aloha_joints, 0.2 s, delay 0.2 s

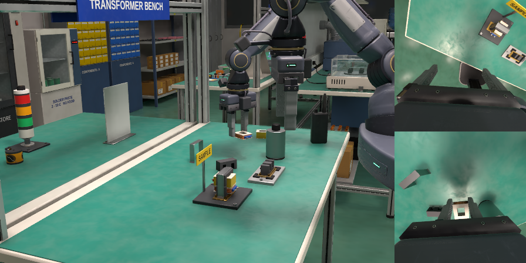R joints -6 41 -10 93 -18 48 65, 510 -221 86, 0 0 -100, -80 -59 0, 37. L joints -1 16 0 98 -22 68 10, 438 264 238, 0 0 -100, 0 -100 0, 110. Torso joints 475. Base. Camera 569 1132 429, 5 -97 -24, -100 -4 -2
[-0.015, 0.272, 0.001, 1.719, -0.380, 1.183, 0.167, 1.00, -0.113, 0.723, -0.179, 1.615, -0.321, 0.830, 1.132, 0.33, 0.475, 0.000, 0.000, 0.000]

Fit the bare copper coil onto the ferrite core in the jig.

[-0.015, 0.272, 0.001, 1.719, -0.380, 1.182, 0.166, 1.00, -0.235, 0.719, -0.112, 1.693, -0.377, 0.824, 1.058, 0.26, 0.475, 0.000, 0.000, 0.000]
